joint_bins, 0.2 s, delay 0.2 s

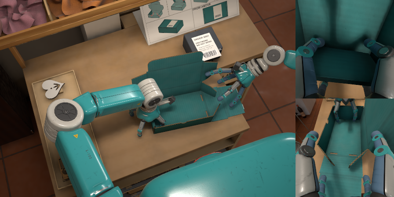R joints 45 68 -57 106 126 -47 67, 414 -184 86, -1 82 -58, 69 -41 -60, 126, tips 0 -72 123, 73 0 123, 0 73 123, -73 0 123. L joints 87 33 -96 98 -94 70 -50, 418 94 17, 1 6 -100, -68 -73 -6, 102, tips 0 57 123, 59 0 123, 0 -58 123, -59 0 123. Torso joints 469. Base. Camera -56 225 1168, 43 -13 -89, -33 -94 -2

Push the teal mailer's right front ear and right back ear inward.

145 119 109 131 112 143 151 255 128 128 128 128 128 128 128 128 128 128 128 128 129 128 128 129 128 129 129 221 128 128 128 128 128 128 128 128 128 128 128 128 127 128 128 128
